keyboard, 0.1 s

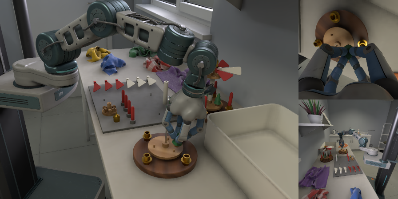R 102 449 651, -14 98 15, -7 14 -99, 11, tips 0 -16 157, 17 0 157, 0 15 157, -13 0 157. Base. Camera 563, 1 45 89, 100 -3 0

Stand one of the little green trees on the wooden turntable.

> x11
